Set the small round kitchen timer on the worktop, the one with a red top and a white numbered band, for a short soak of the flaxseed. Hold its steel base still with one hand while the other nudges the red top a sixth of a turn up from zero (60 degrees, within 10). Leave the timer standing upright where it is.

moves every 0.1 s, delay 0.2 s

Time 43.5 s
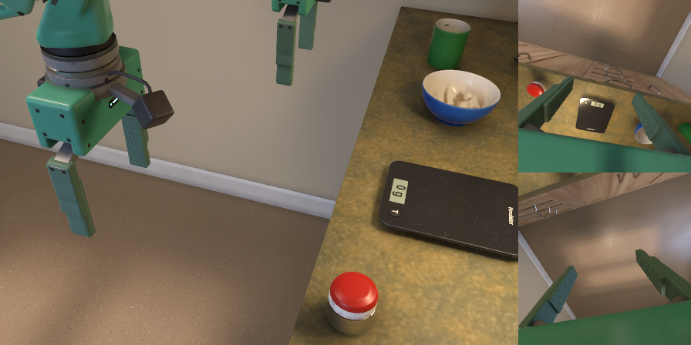C540 R466597353500600500467500405104e384555395 L519594422500600500533500595104e448553481

hold
B504498499
B515492497
B529483494
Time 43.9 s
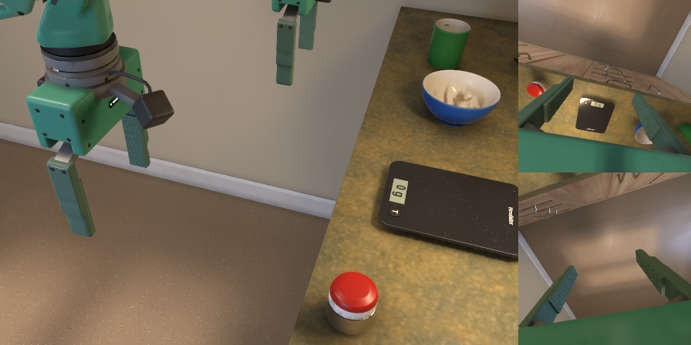C540 R466597353500600500467500405104e384555395 L519594422500600500533500595104e448553481

B540476492
B547472490
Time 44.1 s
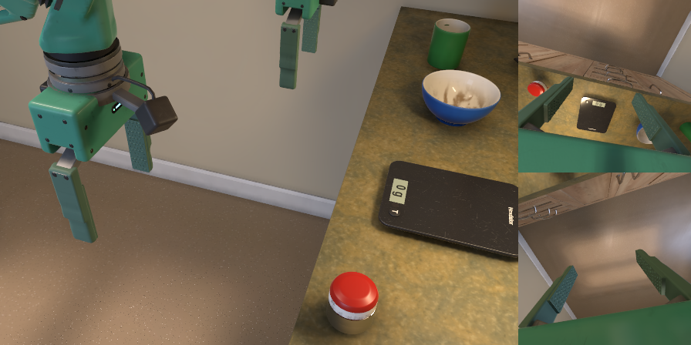C540 R468597350500600500467500406104e385555393 L521594419500600500533500594104e450553479

B550471490
B546473490
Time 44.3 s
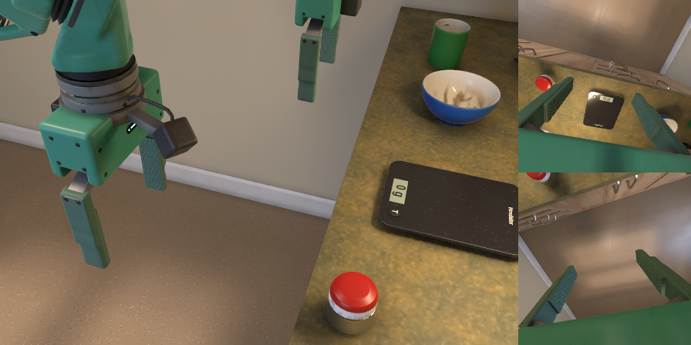C540 R473597341500600500466500406104e390555387 L527594409500600500534500594104e456553472

B536479492
B522486495
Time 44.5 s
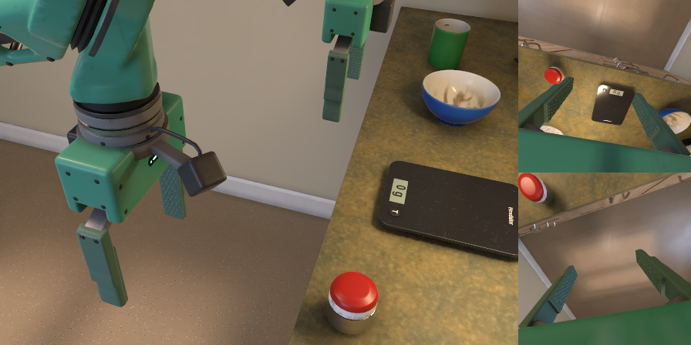C540 R480597330500600500464500407104e397555377 L535594397500600500536500593104e464553461

hold
hold
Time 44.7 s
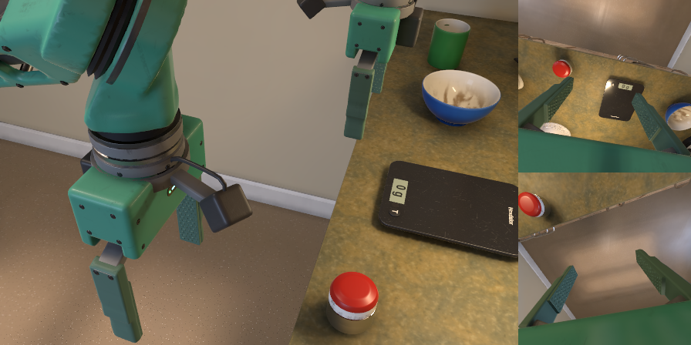C540 R484597323500600500463500407104e403555370 L540594389500600500537500593104e471553453

hold
hold
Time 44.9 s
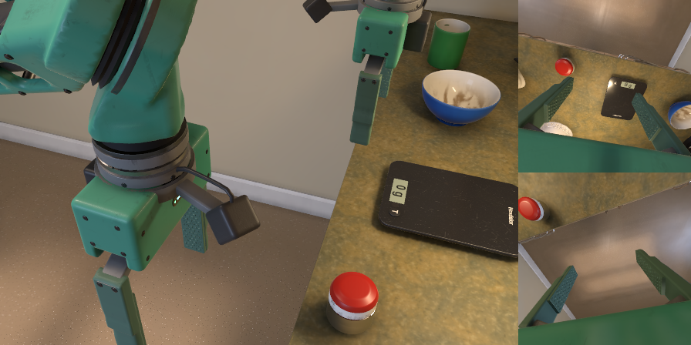C540 R484597322500600500463500407104e404555367 L540594388500600500537500593104e472553450

hold
hold
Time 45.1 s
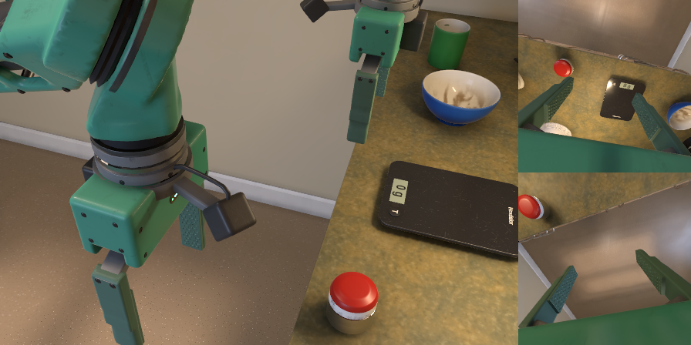C540 R484597323500600500463500407104e404555368 L540594389500600500537500593104e472553451

R501501501500498500472 L499501500500501500500
R504502502500495500500 L498502499500502499500
R512507507500487500500 L494505498499507498500
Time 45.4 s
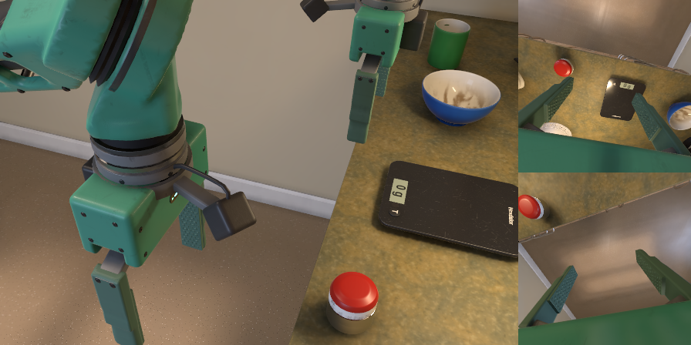C540 R484597323500600500463500407104e404555368 L540594389500600500537500593104e472553451

R522512512500477500500 L490508496498513496500
R532518519500466500500 L483514494497521493500
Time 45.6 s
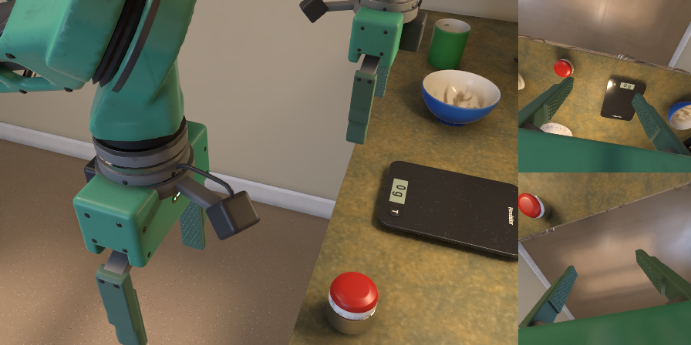C540 R484597323500600500466500406104e404555368 L539595389500600500538500592104e471553451

R540522523500457500500 L478519491497528489500
R543524525500453499500 L475523489498534487500
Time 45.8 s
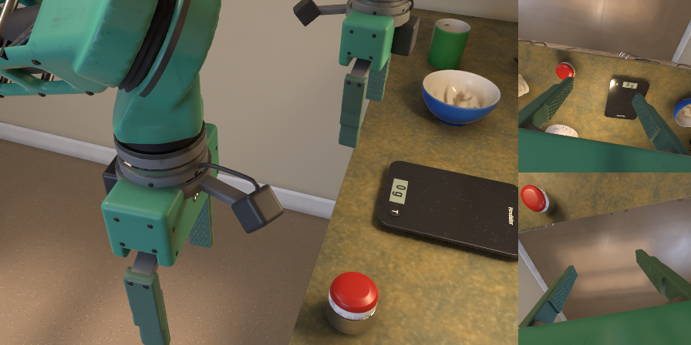C540 R488600325500600500480500402102e406555367 L537596388503600499546500589104e469555452

R544524525500453499500 L475524488499537485500
R544524525500452499500e530496498 L476524488500538484500
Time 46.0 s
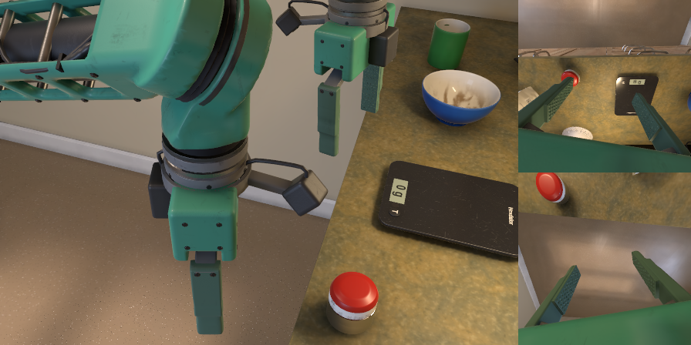C540 R496604330499600500509500400086e411556366 L533600386509599495562498579104e464560456

R545525526500452499500e532492499 L477524488502537483500
R545525526500452499500e534493500 L480522488503537482500e484509513
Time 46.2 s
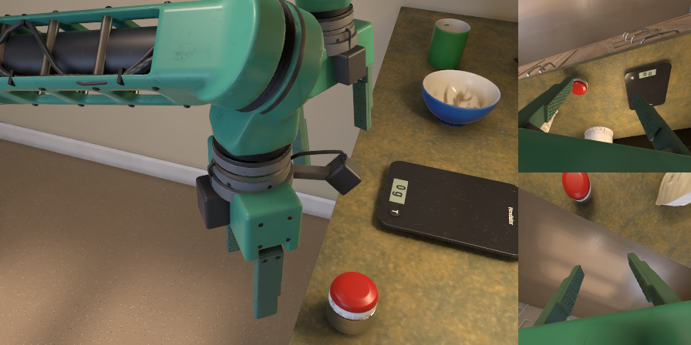C540 R505609335499600500541500409076e417556366 L528604384518598491579491560104e457564460

R544524525500453499500 L482522488505536481500e476510523
R541522523500455499500 L484521489506536479500
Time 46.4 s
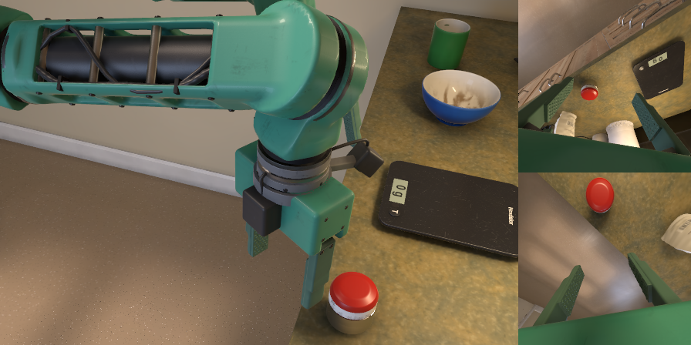C540 R514614340499600500569501428076e424554365 L523609381526595486591480537104e451568464

R535520521501461499500 L485521489507535479500
R529515516501469498500 L488518488509534478500
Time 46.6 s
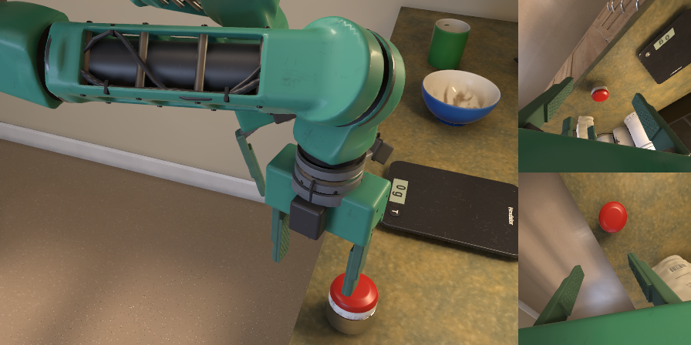C540 R523619345499600500589501454076e431553365 L520613379535592482594467512104e447570468

R521510511500479498500 L490518489511532477500
R511506506500488499500 L491518489513531476500
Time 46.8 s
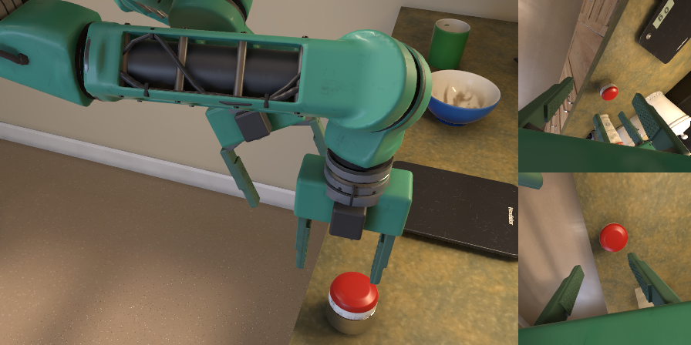C540 R528623348499600500597501475076e438551366 L517617377541588478590457493104e443572473

R505503503500494500500 L494518490514530476500
L497516489516529475500
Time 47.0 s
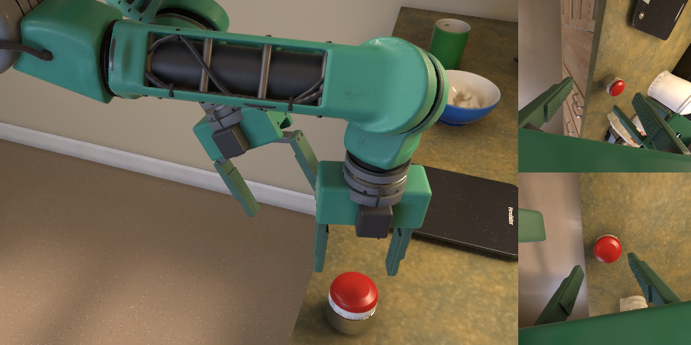C540 R535626352500600500600500497076e442550366 L514621374551582472573442464104e440573476

L498516490517528474500
L500515490518526474500
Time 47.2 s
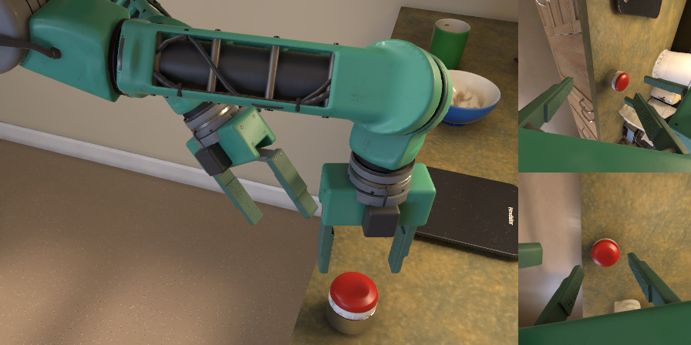C540 R536626353499600500600501502076e444550366 L513625372558575469553436445104e439574479

L502515491519524473500
L504512490519523473500
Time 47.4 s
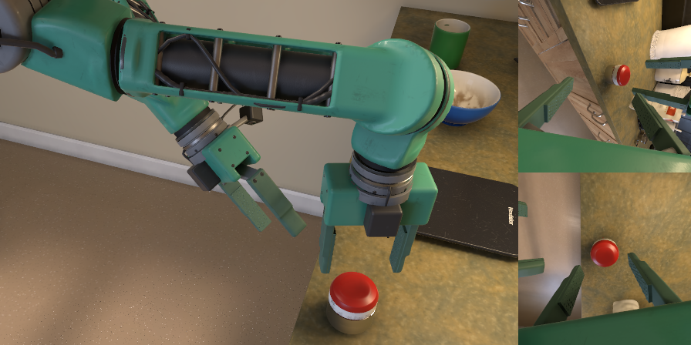C540 R536626353499600500600501503076e444550366 L513628370564568465528436428104e438575480

L505512491520521473500
L507511492520518473500
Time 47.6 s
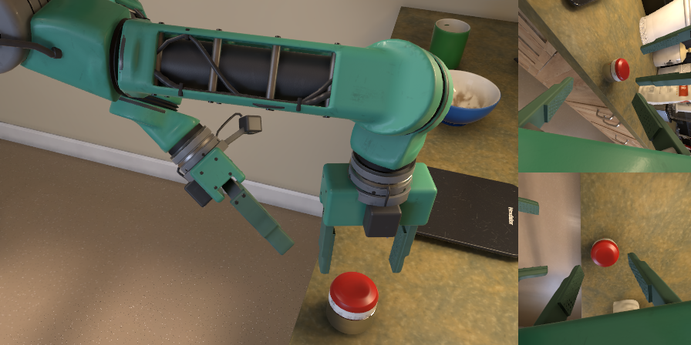C540 R536626353500600500600500503076e444550366 L513631368570560462503444417104e438576480

L508509492519515475500
L508508494517512479500
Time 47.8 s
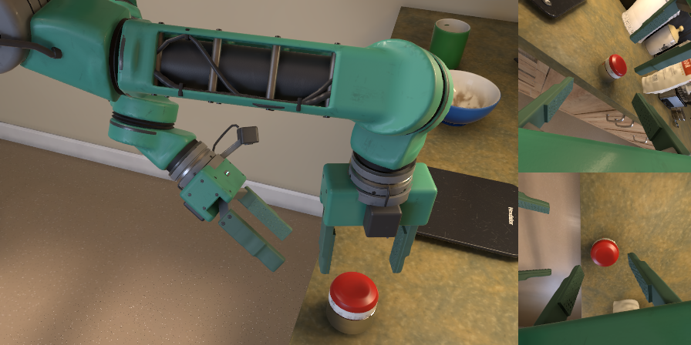C540 R536626353500600500600500503076e444550366 L514634366575552459480458411104e438577479

L507506495514510483500
L506504497510507488500
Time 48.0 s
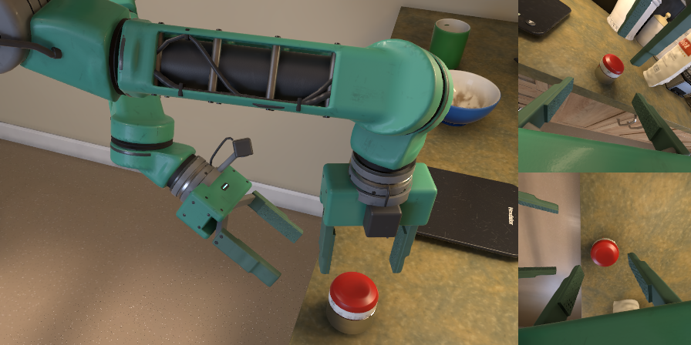C540 R536626352500600500600500503076e444550366 L516636364579544457464476410104e439578477

L504503498507504491500
hold
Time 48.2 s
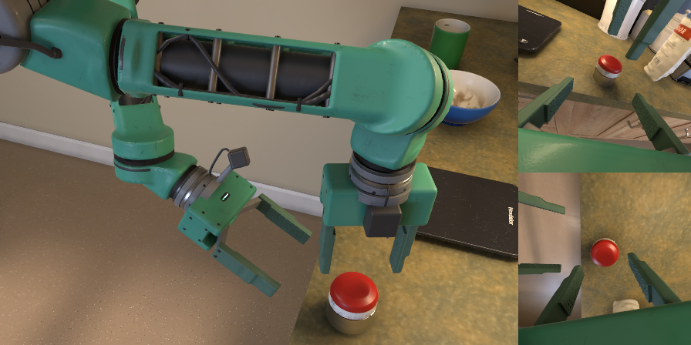C540 R536626352500600500600500503076e444550366 L517637363581538455455490411104e439578476

L501501499501501498500
hold
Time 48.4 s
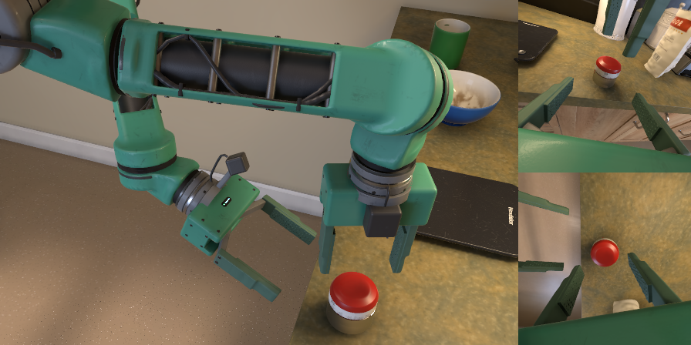C540 R536626353500600500600500503076e444550366 L518638363582535455452498412104e440579475

hold
hold
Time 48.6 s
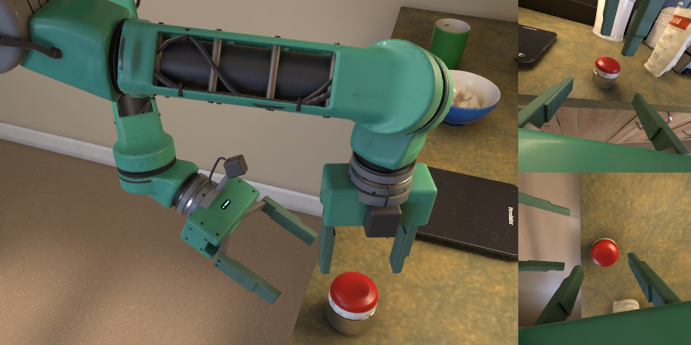C540 R536626352500600500600500503076e444550366 L518638362582534454451500413104e440579474

R500500500500500500496 L503501498
R500501500 L507504496
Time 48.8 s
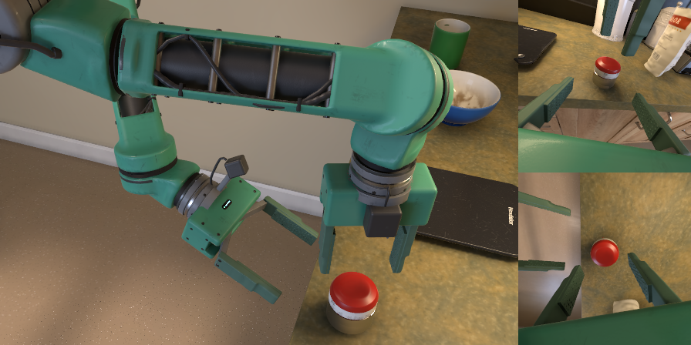C540 R536626352500600500600500503076e444550366 L518638362582534454451500413104e440579474

R500502499 L517508490
R500504499 L526511486500499500480
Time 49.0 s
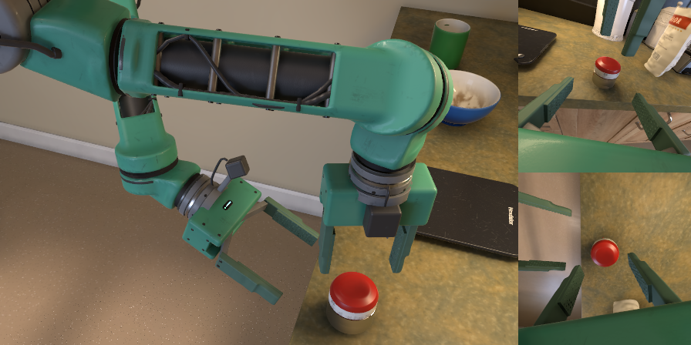C540 R536626353500600500600500503076e444550366 L519638362582534454451500413104e440579474

R501508499500500499500 L532512482
R501511500 L531512482
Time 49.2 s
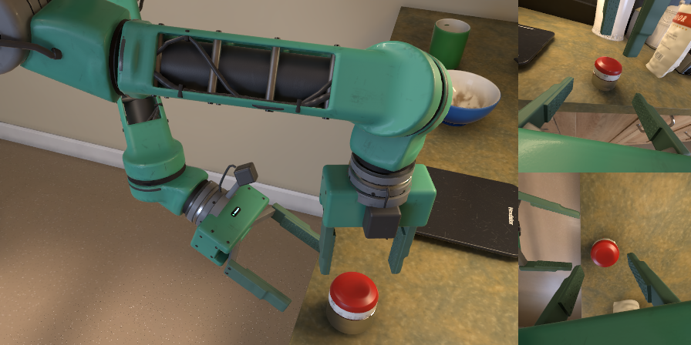C540 R536627352500600500600500503072e444550366 L523640360582534454451500413104e441579471

R500512500 L527511485
R500511500 L522508488
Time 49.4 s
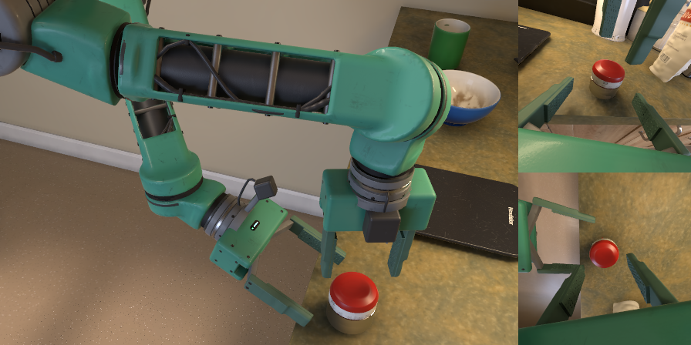C540 R536629352500600500600500503072e444550366 L530643356583534455452500412102e444578464

R500508500 L514505493
L507503496
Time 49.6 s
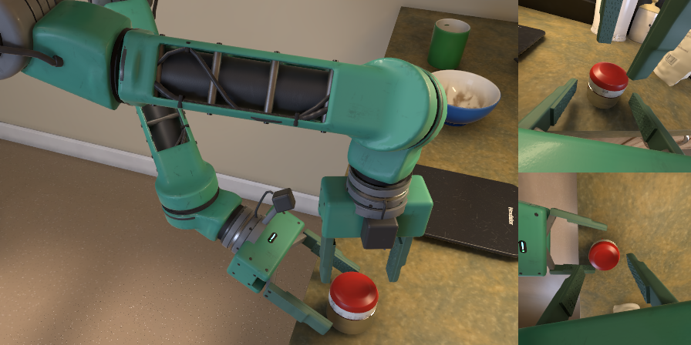C540 R536631352500600500600500503072e444551366 L535645353583534455452500412086e448577458

R500501500
hold
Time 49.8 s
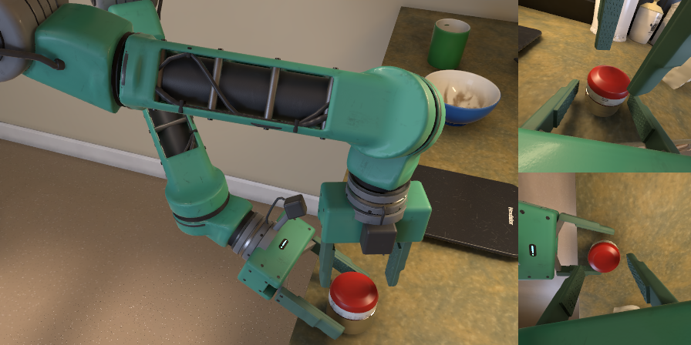C540 R536633352500600500600500503072e444552366 L538645352583534455452500412084e450576454

hold
hold
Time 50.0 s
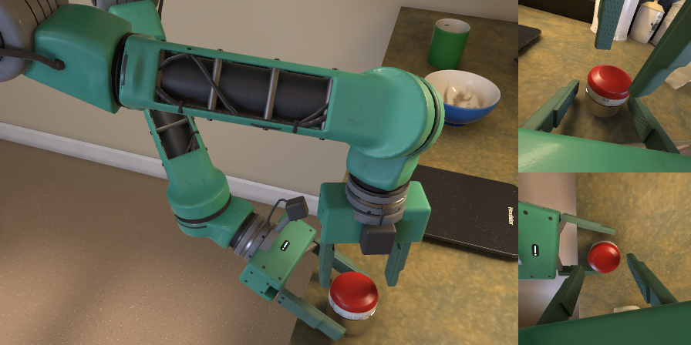C540 R536633352500600500600500503072e444552366 L538646351582534455452500412084e451576453

R500503500 L500502500500500500468
R500507500 L500503499
R500512500e504497500 L500504499
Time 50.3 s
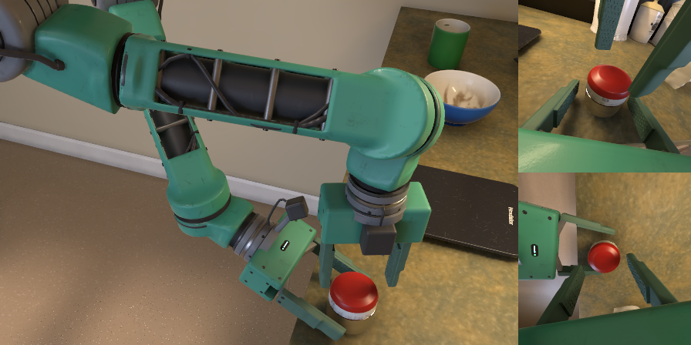C540 R536633352500600500600500503072e444552366 L538646351582534455452500412084e451576454

R500513500e504498499 L500502499500501501500
R499512501
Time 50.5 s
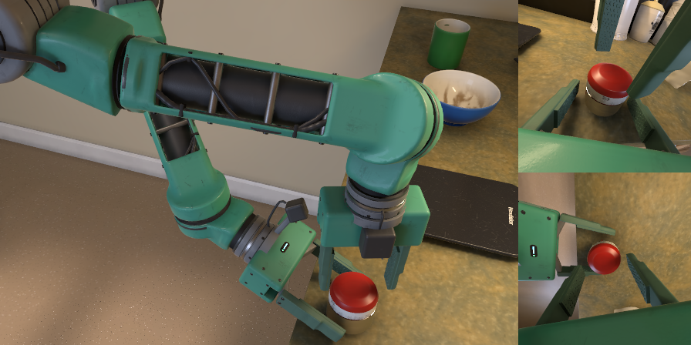C540 R536634352500600500600500503072e444552366 L538647351582534455452500412083e451575453

R499508501
R500504500
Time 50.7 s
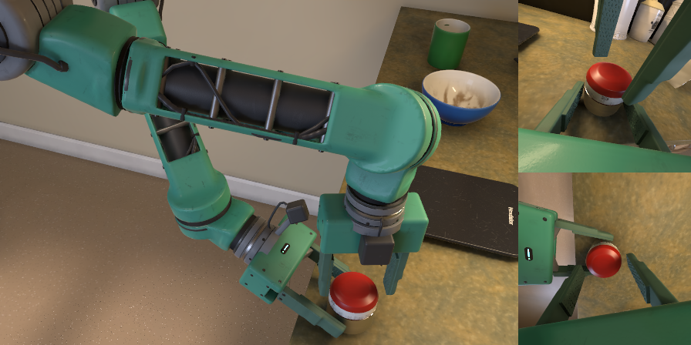C540 R536637352500600500600500503072e445551366 L538647351582535454451500413064e452575453

hold
R500500500500500501500
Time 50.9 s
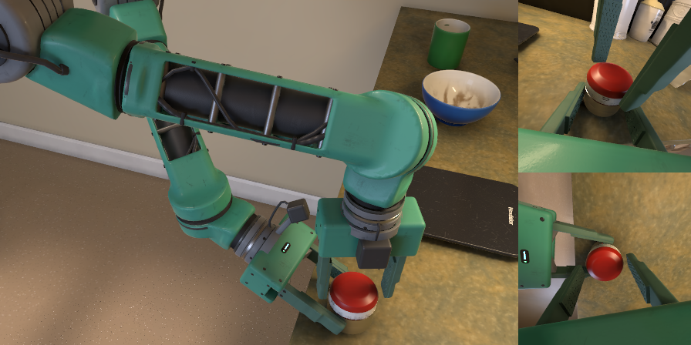C540 R536639352500600500600500503072e445552366 L538647351582535454451500413061e451575453

R500500500500500501480
R500500500
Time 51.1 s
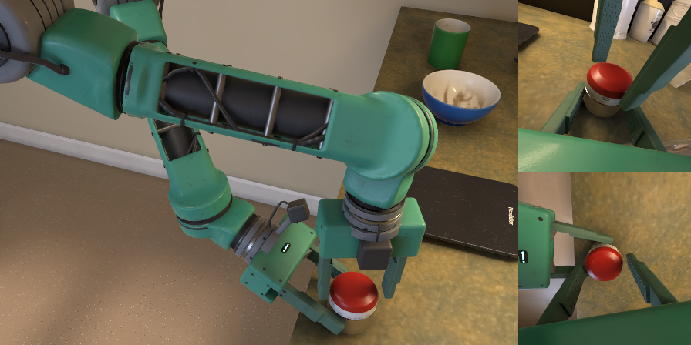C540 R536639352500600500600500503072e445552366 L538647351582535454451500413061e451575453

hold
hold
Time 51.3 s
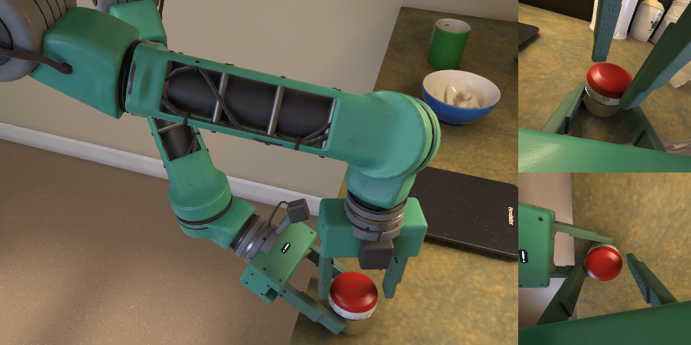C540 R536639352500600500600500503072e446551366 L538647351582535454451500413061e451575453

hold
hold
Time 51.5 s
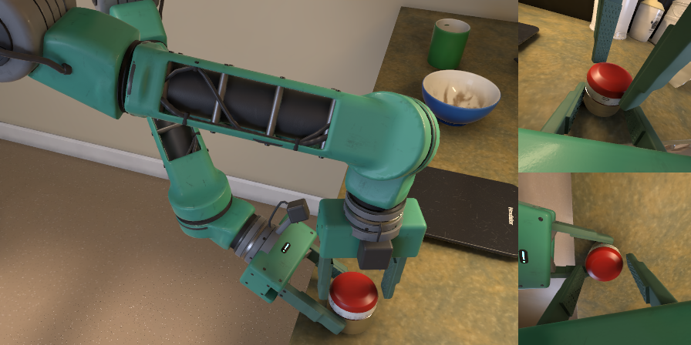C540 R536639352500600500600500503071e446551366 L538647351582535454451500413061e451575453

hold
hold
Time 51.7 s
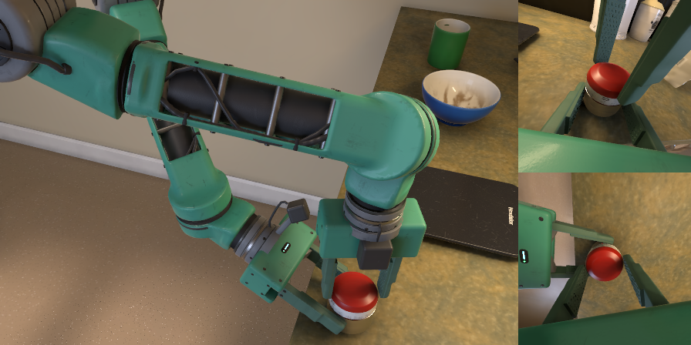C540 R536639352499600500600501503061e446551366 L538647351582535454451500413061e451575453

hold
R500499500500500500490
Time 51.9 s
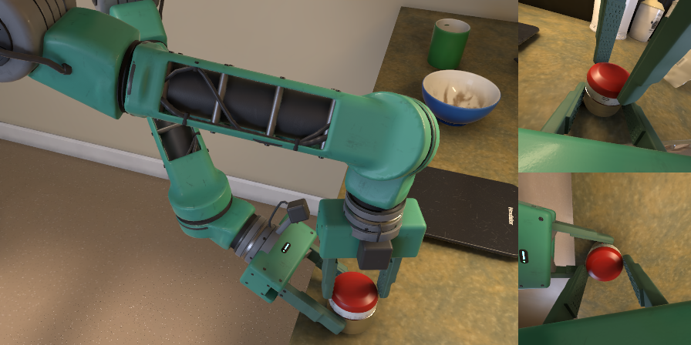C540 R536639352499600500600501503060e446551366 L538647351582535454451500413061e451575453

R500499500500501500500
R500500500500503500500
R500500500500506500500
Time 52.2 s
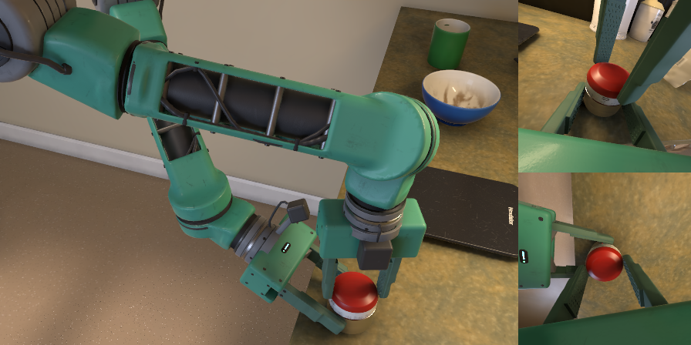C540 R536639352499600500600501503060e446551366 L538647351582535454451500413061e451575453

R500500500500516500500
R500500500500527500500
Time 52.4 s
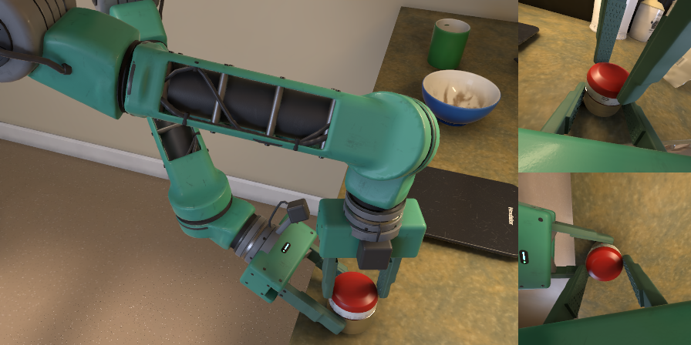C540 R536639352499600500600501501059e446551366 L538647351582535454451500413061e451575453

R500500500500536500500
R501500500500540500500
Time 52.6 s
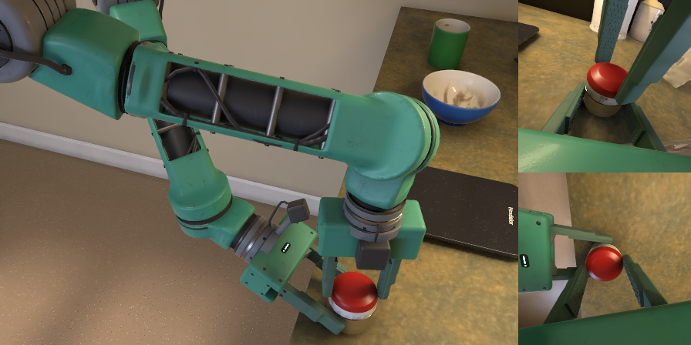C540 R536639352499600500600501492059e446552366 L538647351582535454451500413061e451575453

R501500500500541500500
R501500500500541500500
